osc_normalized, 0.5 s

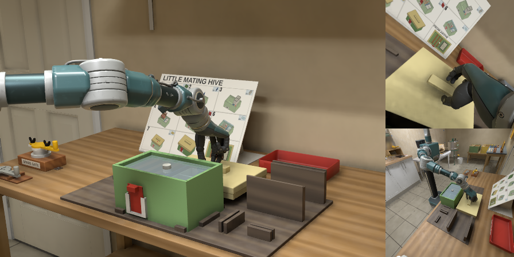R 733 -359 87, 0 -1 -100, 100 -1 0, 41, tips 15 19 124, 23 75 125, 6 75 125, -10 40 66, -21 39 60. Base. Camera -405 -1173 553, 77 59 -25, 60 -80 -4

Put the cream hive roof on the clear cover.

[0.001, -0.002, -0.019, 0.000, 0.000, 0.000, 0.41, 0.003, 0.042, -0.003, 0.000, -0.046, -0.002, 0.000, -0.044, -0.001, 0.000, 0.000, 0.000, 0.000, 0.000, 0.000, 0.000, 0.000, 0.000]
